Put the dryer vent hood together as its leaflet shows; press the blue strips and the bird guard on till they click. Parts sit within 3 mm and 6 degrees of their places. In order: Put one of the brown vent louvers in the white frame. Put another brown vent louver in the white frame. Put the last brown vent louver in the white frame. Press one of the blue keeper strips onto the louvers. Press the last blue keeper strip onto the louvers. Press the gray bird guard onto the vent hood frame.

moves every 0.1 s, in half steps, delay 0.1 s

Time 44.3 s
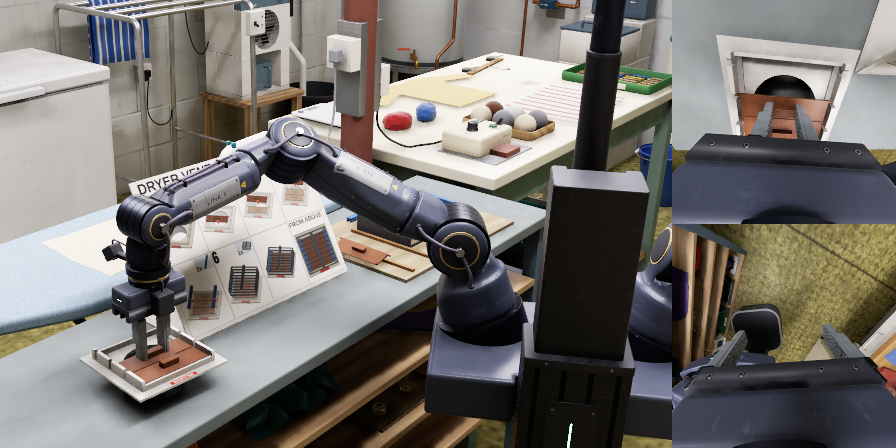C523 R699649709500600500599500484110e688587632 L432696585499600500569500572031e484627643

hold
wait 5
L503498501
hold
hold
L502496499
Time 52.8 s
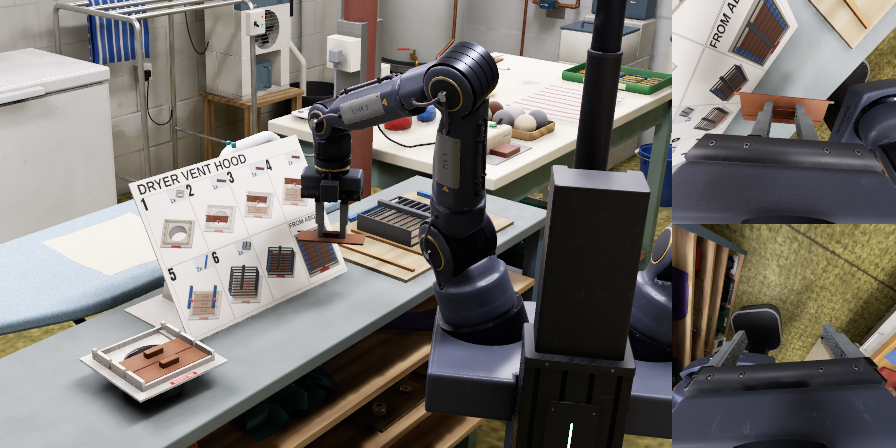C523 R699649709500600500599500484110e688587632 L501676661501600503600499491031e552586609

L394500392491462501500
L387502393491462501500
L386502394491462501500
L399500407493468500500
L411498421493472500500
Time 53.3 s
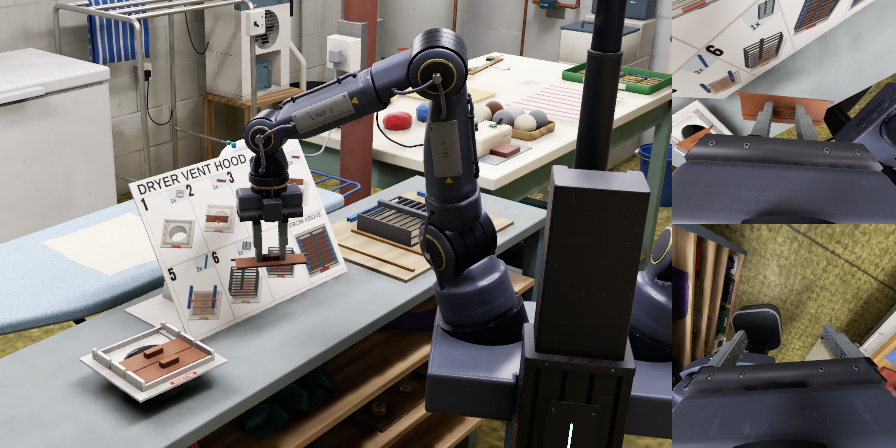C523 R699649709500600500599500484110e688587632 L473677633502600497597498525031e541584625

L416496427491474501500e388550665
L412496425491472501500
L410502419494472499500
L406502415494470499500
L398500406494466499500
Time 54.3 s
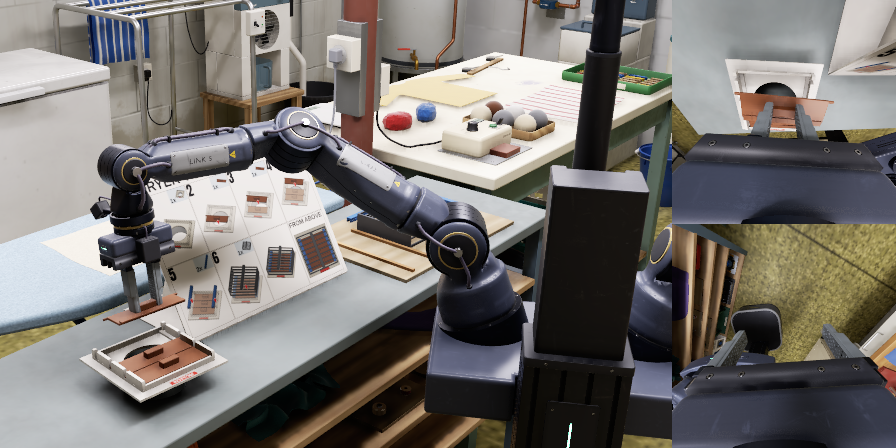C523 R698649709500600500599500484110e688587632 L427682593511599491572499570031e485625644

L495534496
L500514500
L503504501
hold
hold
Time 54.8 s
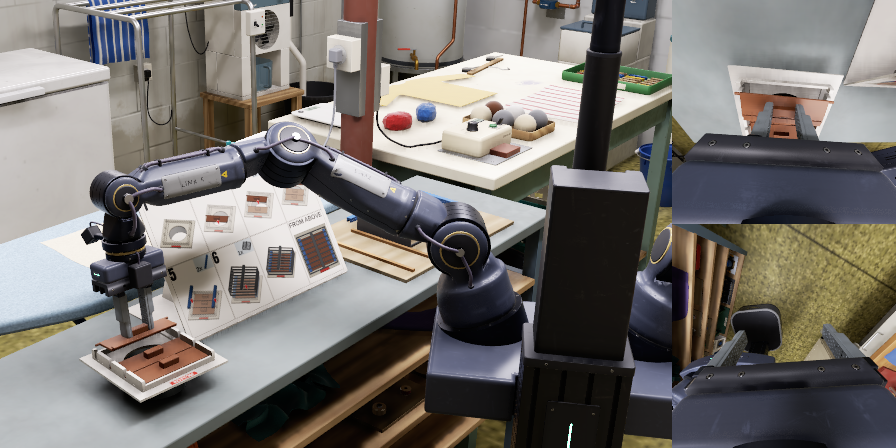C523 R699649709500600500599500484110e688587632 L425690592510599490570500571031e483629643

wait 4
L503498501
hold
hold
hold
L500500500506498506500
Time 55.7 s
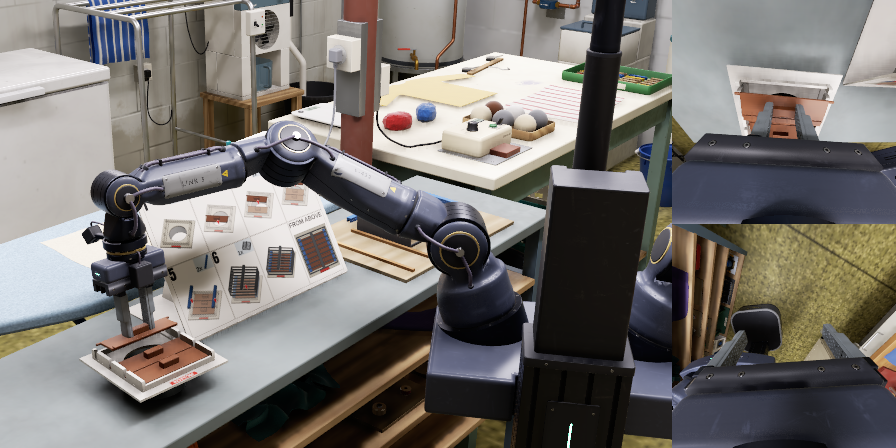C523 R699649709500600500599500484110e688587632 L425690592510599490570500571031e483629643

L498502501509496511500
L500506500509496511500
L500510500506498506500
L502516499502500503500
L502522499e495510508
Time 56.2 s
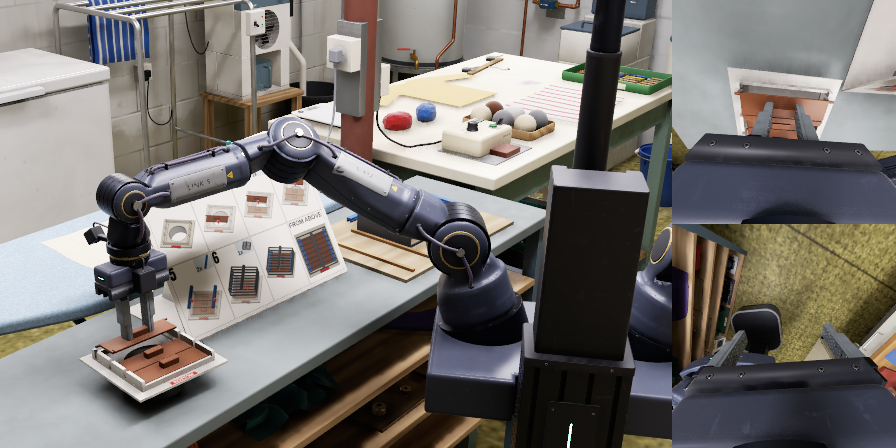C523 R699649709500600500599500484110e688587632 L425692592504600496568500573031e484627642

L502520499e494512506
L502514499500500500521e495510503
L502506499
hold
hold
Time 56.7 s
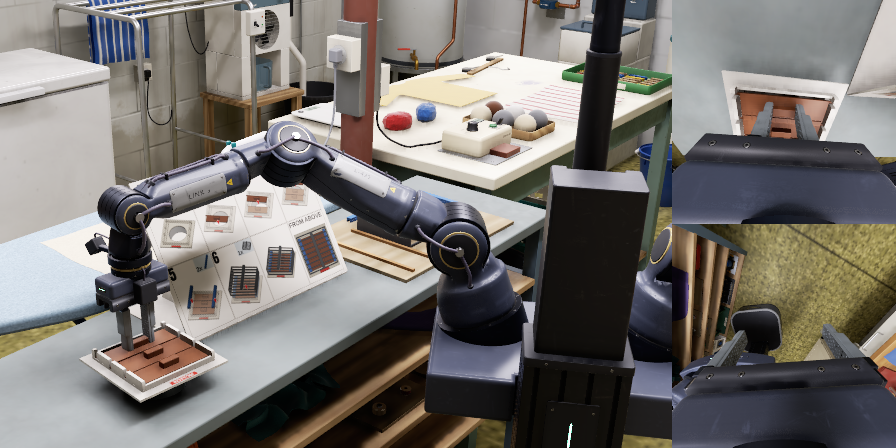C523 R699649709500600500599500484110e688587632 L425696592504600496568500573031e483629644

hold
hold
hold
hold
L503482501
L507468503
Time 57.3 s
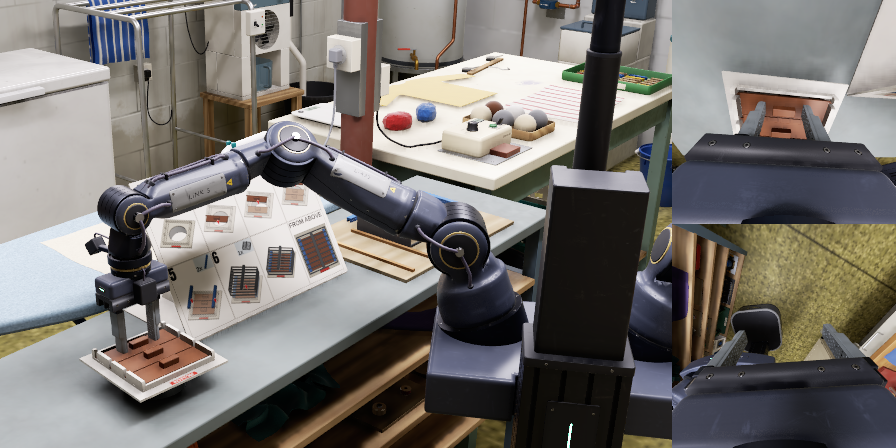C523 R699649709500600500599500484110e688587632 L425696592504600496568500573052e483629644

L520460514500504500500
L536462532500510500500
L562472558501516502500
L587484580501522502476
L605492595502526499500
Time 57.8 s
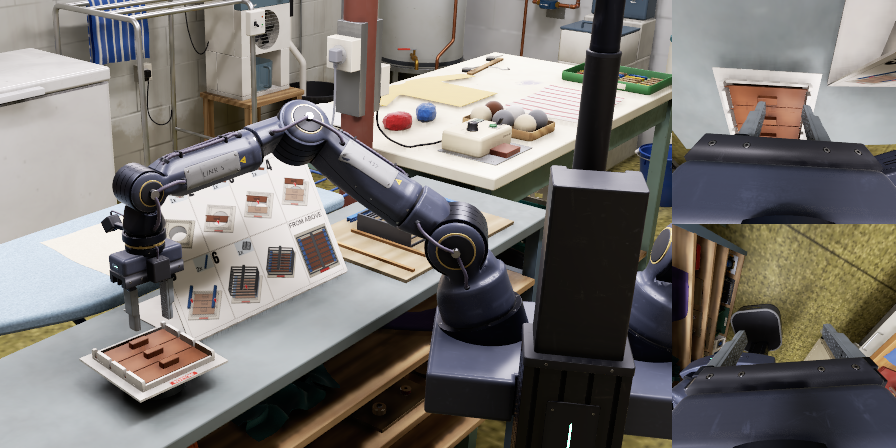C523 R699649709500600500599500484110e688587632 L432688599503600496573501568052e490619651

L611490601502528499500
L614488601502530499500e642386483
L609486597501528497500e646394420
L606486597501528497500
L605486598500528500500
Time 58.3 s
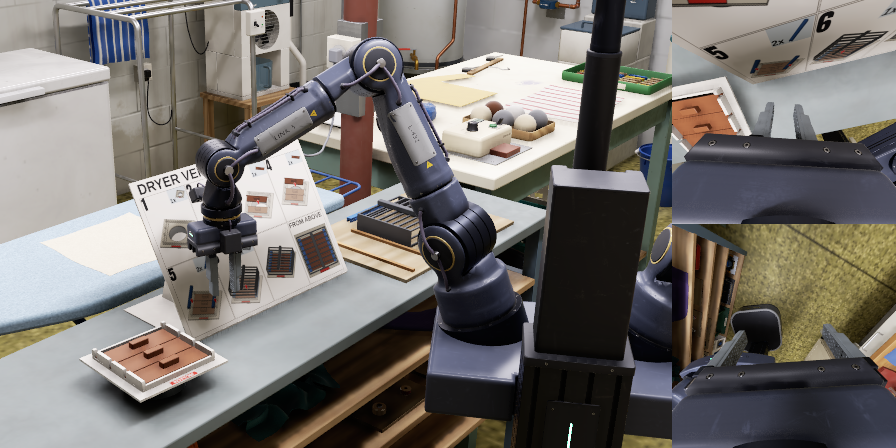C523 R699649710500600500599500484110e688587632 L460686625502600497588500548028e523590652

L606488599500528500500
L605486602502528499500e568496404
L603488606502528499500
L601490607502528499500
L599494608502528499500
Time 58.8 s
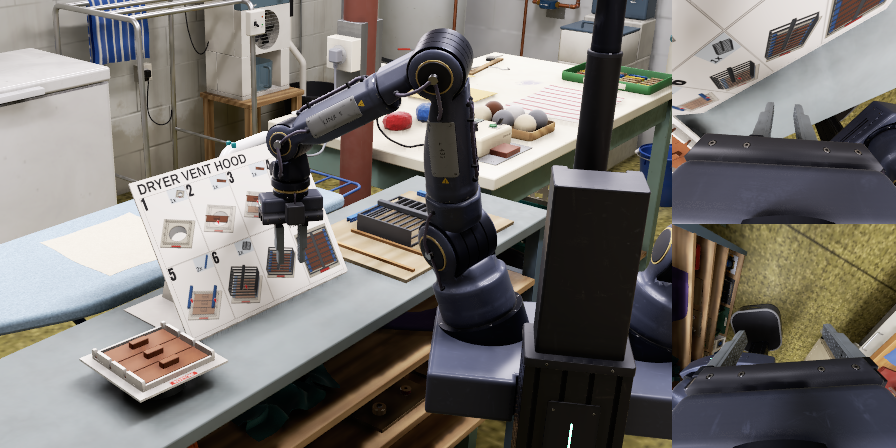C523 R699649709500600500599500484110e688587632 L487683651501600497597500524028e545584621

L596496607502528499500
L592500608502528499500
L589502607502528499500
L579504613501530497500
L567506621501530497500
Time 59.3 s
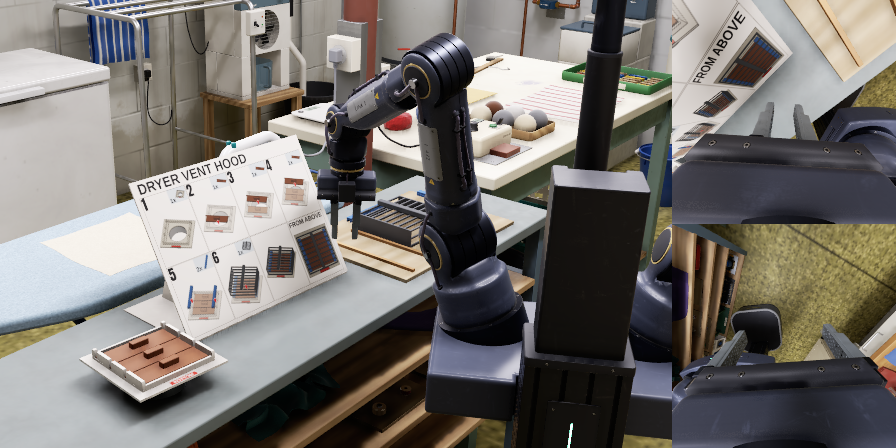C523 R699649709500600500599500484110e688587632 L512682679499600498600501498028e542585619

L547510633503528498500
L528512645503528498500
L511512653503528498500
L505512654502528499500
L504512655502528499500
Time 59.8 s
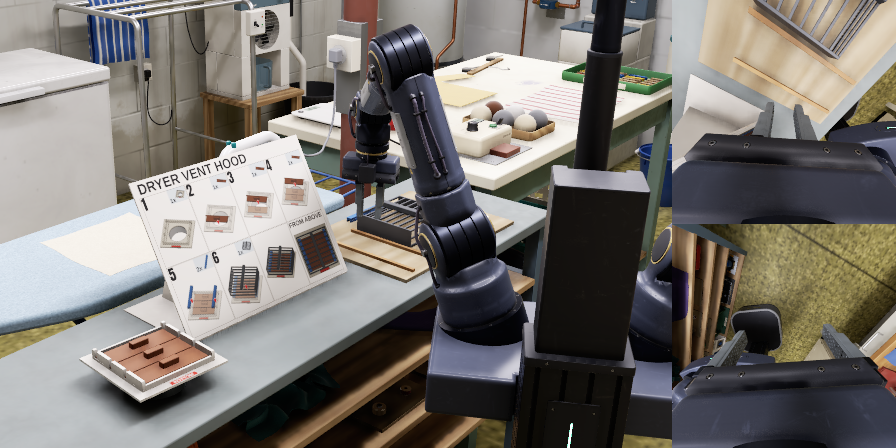C523 R699649710500600500599500484110e688587632 L522685714499600498596500472028e529587647

L503512653502528499500
L501510652502528499500
L503510653502530499500
L502512637503526498500
L502514611504520500500
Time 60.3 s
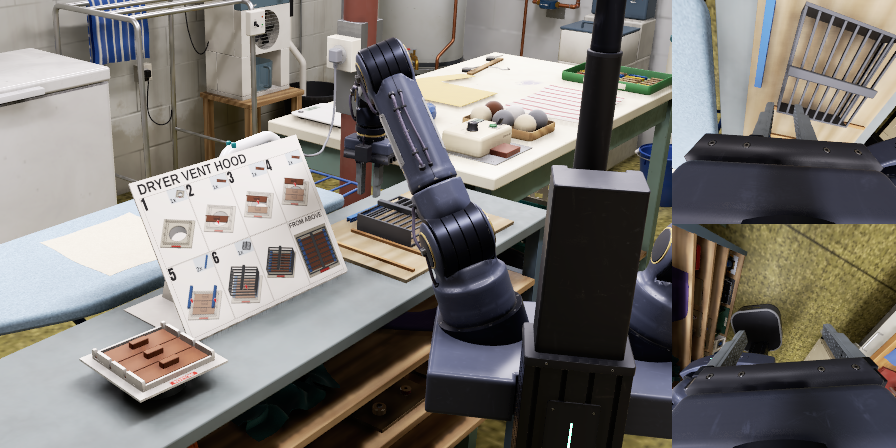C523 R699649710500600500599500484110e688587632 L523688753500600498585499448028e526601681

L500514573503514501500
L501514539
L499510517
L499506506
hold
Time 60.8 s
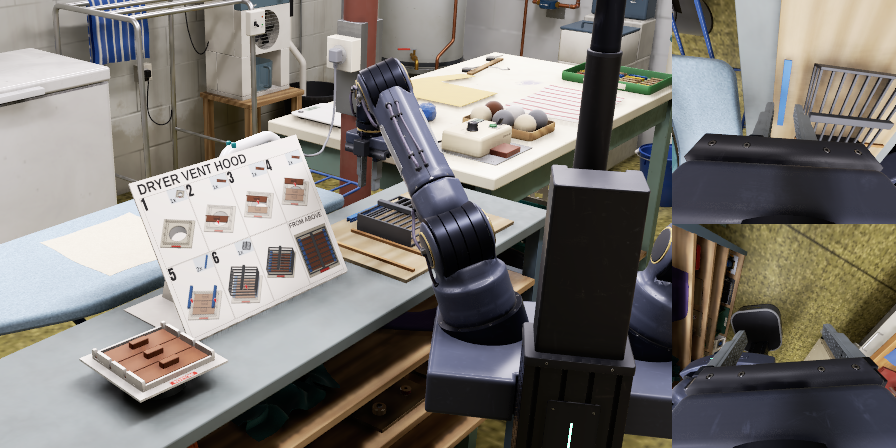C523 R699649710500600500599500484110e688587632 L524691771500600500579500439028e527612695

L499502498500502500500
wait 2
L501498497
hold
L501502497
L503514498502502499500
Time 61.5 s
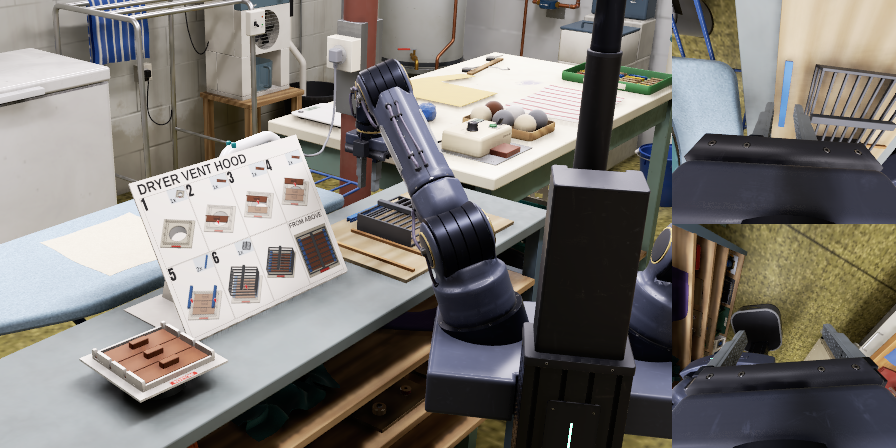C523 R699649710500600500599500484110e688587632 L524692771500600500579500438028e527612696

L503530498502504499500
L504548500500504500500
L504554500
L503548498500502500500
L501536497
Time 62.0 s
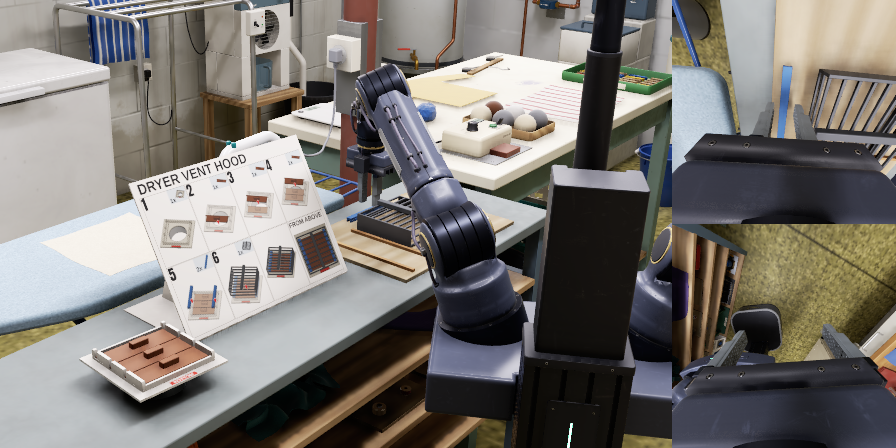C523 R699649710500600500599500484110e688587632 L525702771500600500577500436028e526615698

L499518498
L499506498
hold
L501500497501500502472
hold
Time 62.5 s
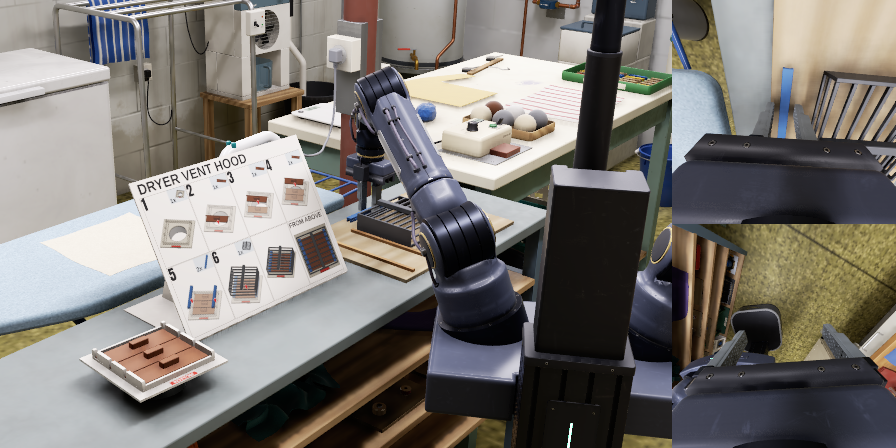C523 R699649710500600500599500484110e688587632 L525706772500600500577500436028e526617699

hold
hold
hold
hold
hold
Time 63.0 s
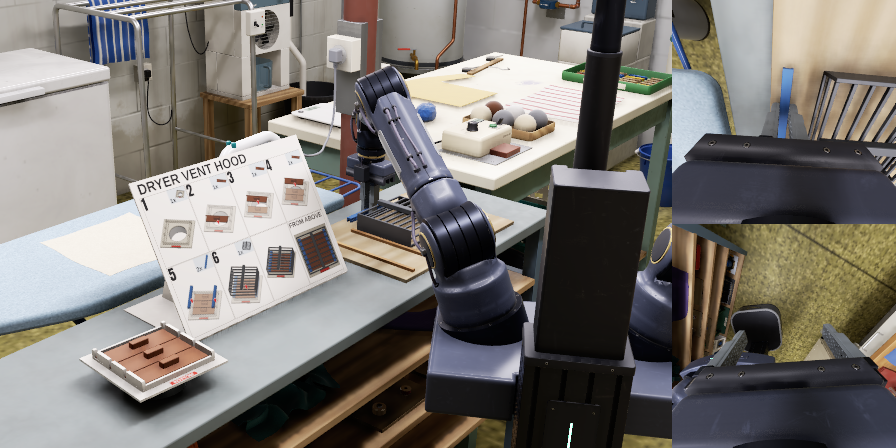C523 R699649710500600500599500484110e688587632 L525706771499600500577501436013e526616699

hold
hold
hold
L500498496
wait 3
L501484497
L500464493
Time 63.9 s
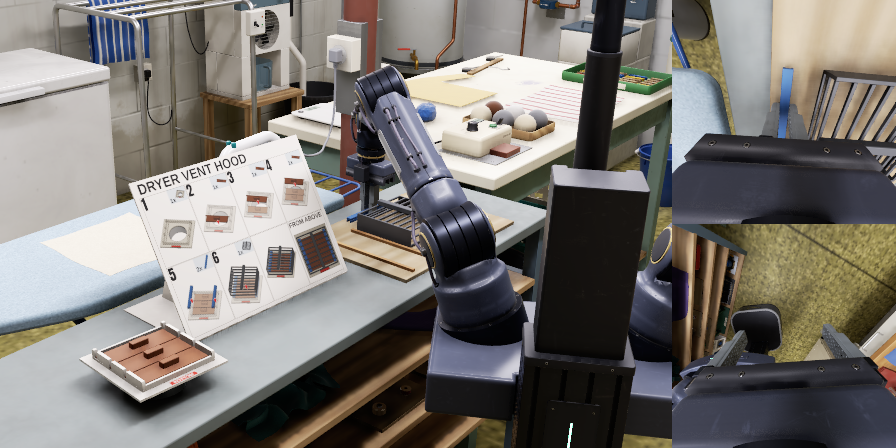C523 R699649710500600500599500484110e688587632 L525706771499600500577500436012e526616699

L499430475502496499500
L497408450503490501500
L496418413502484503500
L493448382501478506500
L490478361501476506500
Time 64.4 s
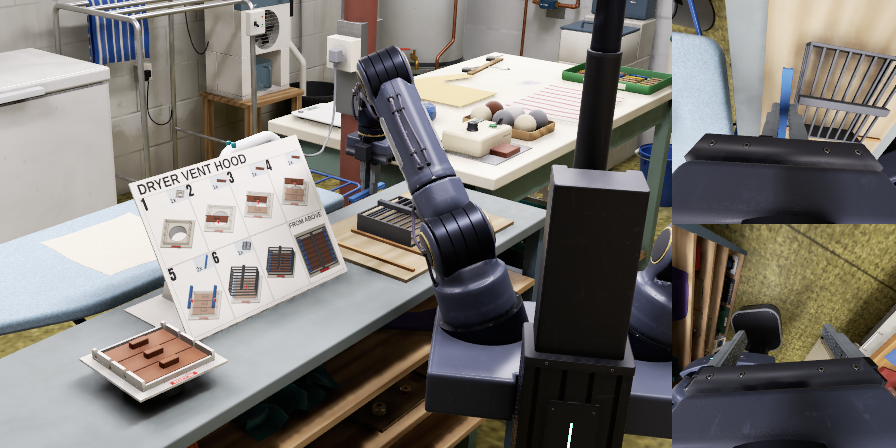C523 R699649709500600500599500484110e688587632 L524689758498600502582503443012e526604686

L490490349503474505500
L490498346503472505500
L492500345502472508500
L490500346501472509500
L490498346500472507500
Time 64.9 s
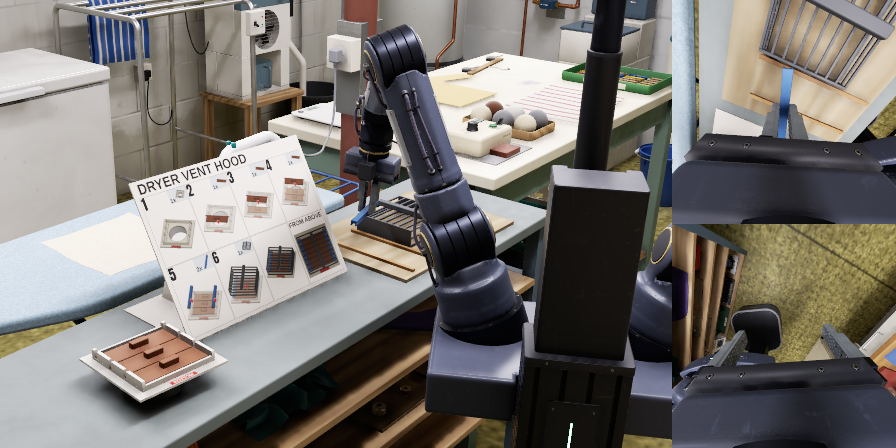C523 R699649710500600500599500484110e688587632 L521687720491599505593510464012e529588654

L487498349501472506500
L481500350500472507500
L467500358500472507500
L450498373500472507500
L432498385498472508500e562508429
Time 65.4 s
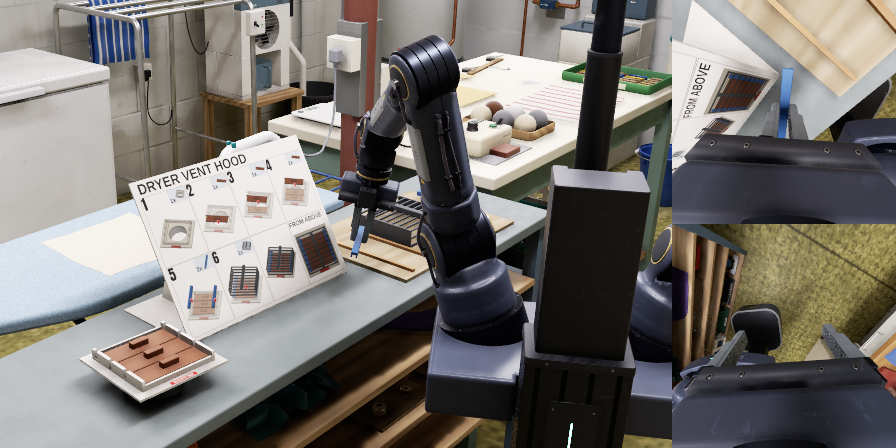C523 R699649709500600500599500484110e688587632 L515687682484599503598517489012e538586619

L418498389498472508500e559504454
L407498390499472510500
L403498391497472511500
L399498388496472509500
L397496385496472509500
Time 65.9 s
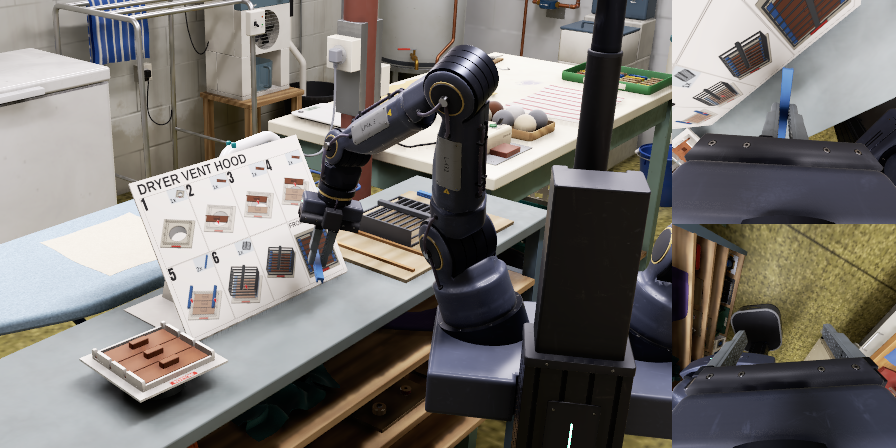C523 R699649709500600500599500484110e688587632 L494687654477597498596523513012e551587607

L396496381496472509500
L395496379495472510500
L392498378495472510500
L395498382495474510500
L398496384494474509500e433506525
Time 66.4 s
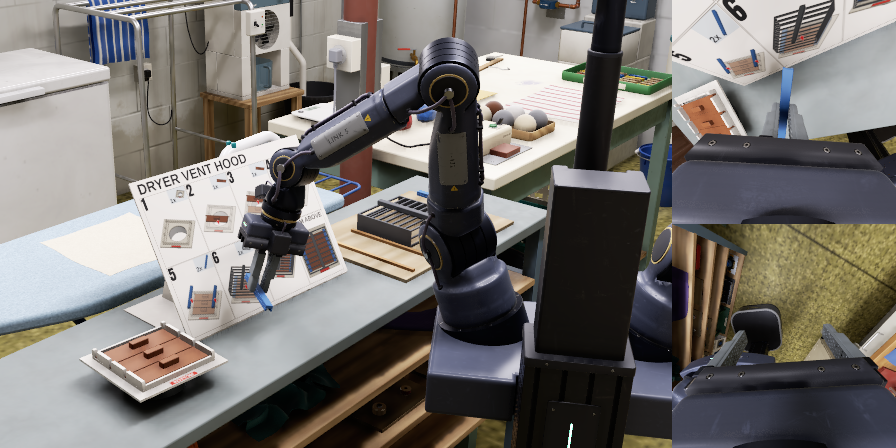C523 R699649709500600500599500484110e688587632 L468688624472595490588530536012e547586613

L403494391494476509500e431516507
L402492394494476509500e430526485
L399492393494474509500
L397494394494474509500
L394494392493474507500
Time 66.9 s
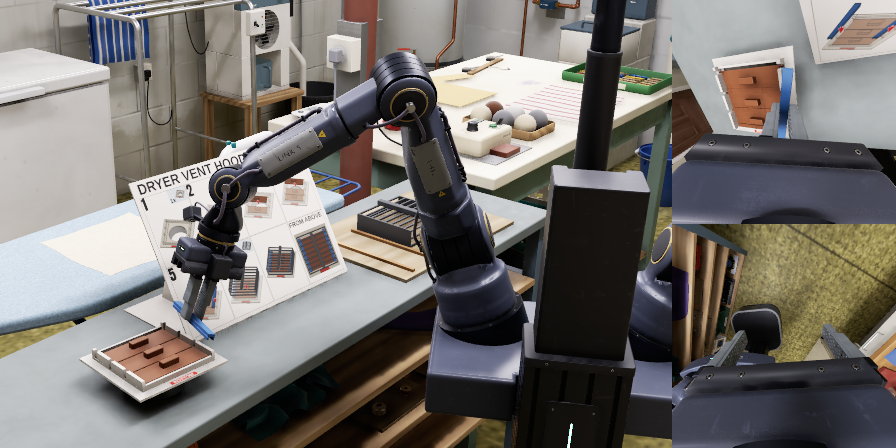C523 R699649709500600500599500484110e688587632 L443687597470593480576536554012e529591611

L398496398493476507500
L412500413493478507500
L435504436494484506500
L460508461496490505500
L481506481
